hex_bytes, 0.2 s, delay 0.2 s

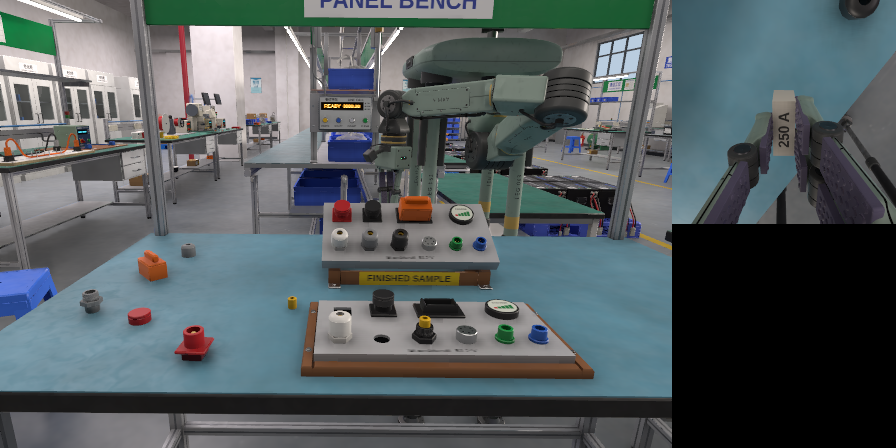R 142 226 1060, -1 100 0, -53 0 85, 15. Base. Camera 336, 0 26 97, 100 -1 0

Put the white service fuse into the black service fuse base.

9746E769F7F9810897FF6800800800
